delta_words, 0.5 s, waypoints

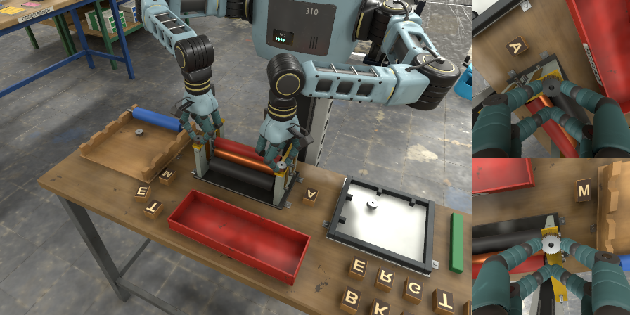R -93 509 651, 0 100 0, -82 0 58, 18, tips 19 -17 129, 19 17 130, -19 5 126, -19 -4 126. L 92 510 548, 0 100 0, -83 0 -56, 18, tips 19 17 129, 19 -17 130, -19 -5 126, -19 4 126. Base. Camera 1469, -1 67 74, 100 1 0

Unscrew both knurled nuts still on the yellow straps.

R left 21 up 1 ccw 70 close 15t500533481i500452461m500467471r500533471 L left 8 near 21 ccw 73 close 14t500468481i500546463m500535469r500465469 B500500500
